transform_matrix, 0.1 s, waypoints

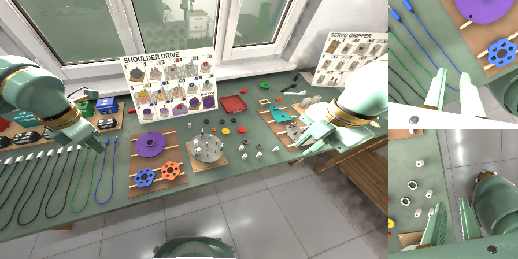R 406 -316 172, -1 0 -100, -94 -34 1, 20. L 417 294 157, 0 0 -100, -52 -85 0, 20. Base. Head 0 51. Camera 212 0 495, 63 0 -78, 0 -100 0
right matrix: 0.338 -0.941 -0.008 0.406 -0.941 -0.338 0.002 -0.316 -0.005 0.006 -1.000 0.172; gripper: 0.020
left matrix: 0.853 -0.521 0.001 0.417 -0.521 -0.853 -0.002 0.294 0.002 0.001 -1.000 0.157; gripper: 0.020
base: 0.000 0.000 0.000
head: 0.000 0.891

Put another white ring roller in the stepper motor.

right matrix: 0.337 -0.941 -0.012 0.406 -0.942 -0.337 -0.010 -0.316 0.005 0.014 -1.000 0.172
left matrix: 0.853 -0.521 0.008 0.416 -0.521 -0.853 0.006 0.303 0.004 -0.009 -1.000 0.158
